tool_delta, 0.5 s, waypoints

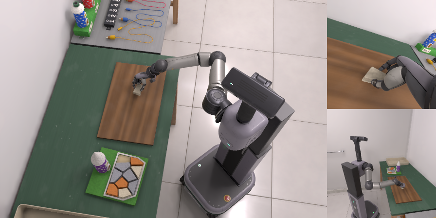R -160 1636 958, -22 86 -46, -90 0 43, 16, tips 13 20 104, 13 60 105, 6 37 54, -8 34 50. Base. Camera 2614, -1 89 45, 100 1 0

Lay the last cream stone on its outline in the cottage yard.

R613464551476501541485t500508499i501492498m500501499r500501498 B500500500
